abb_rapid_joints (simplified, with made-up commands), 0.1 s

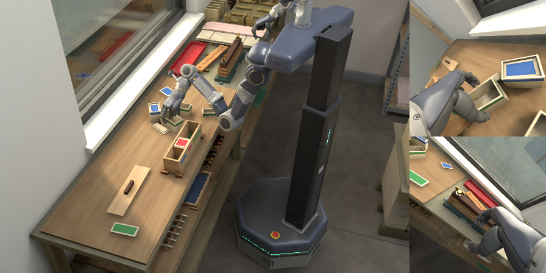R joints 86 71 -70 104 83 -77 -13, 443 -361 1031, 0 0 -100, 91 42 0, 43, tips 15 17 125, 23 76 125, 7 76 125, -10 41 66, -22 39 60. L joints 17 26 -19 90 -30 -109 73, 481 339 880, 0 0 -100, -10 -99 0, 72, tips 15 -3 125, 24 -90 126, 7 -90 126, -10 -41 66, -21 -39 60. Torso joints 601. Base. Camera -696 1473 2117, 50 -58 -64, -77 -64 -2
T_ROB_R: MoveAbsJ [86.5,70.9,-70.0,103.9,83.4,-77.1,-13.2], v10, fine, tool0;
T_ROB_R: g_MoveTo 43.5;
T_ROB_R: Set_thumb [15.2,17.4,124.6];
T_ROB_R: Set_index [23.4,76.2,125.2];
T_ROB_R: Set_middle [6.6,75.6,125.2];
T_ROB_R: Set_ring [-9.9,40.5,65.7];
T_ROB_R: Set_little [-21.5,39.2,59.7];
T_ROB_L: MoveAbsJ [16.6,26.3,-18.6,90.1,-30.4,-108.5,73.1], v10, fine, tool0;
T_ROB_L: g_MoveTo 72.2;
T_ROB_L: Set_thumb [14.9,-2.9,124.8];
T_ROB_L: Set_index [23.6,-89.8,125.6];
T_ROB_L: Set_middle [6.6,-90.2,125.7];
T_ROB_L: Set_ring [-10.0,-40.5,65.9];
T_ROB_L: Set_little [-21.3,-38.7,59.7];
Set_torso [600.9];
Set_base [0.0,0.0,0.0];

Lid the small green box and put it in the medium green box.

T_ROB_R: g_MoveTo 43.4;
T_ROB_R: Set_thumb [15.3,18.0,124.6];
T_ROB_R: Set_index [23.8,75.8,125.2];
T_ROB_R: Set_middle [6.6,75.1,125.2];
T_ROB_R: Set_ring [-9.9,40.7,65.7];
T_ROB_R: Set_little [-21.2,39.3,59.1];
T_ROB_L: MoveAbsJ [16.6,25.8,-18.6,89.7,-30.4,-107.7,73.7], v50, fine, tool0;
T_ROB_L: g_MoveTo 68.7;
T_ROB_L: Set_thumb [14.9,-3.8,124.8];
T_ROB_L: Set_index [23.6,-88.3,125.6];
T_ROB_L: Set_middle [6.6,-88.6,125.7];
T_ROB_L: Set_ring [-10.1,-40.5,66.1];
T_ROB_L: Set_little [-21.1,-38.8,59.8];
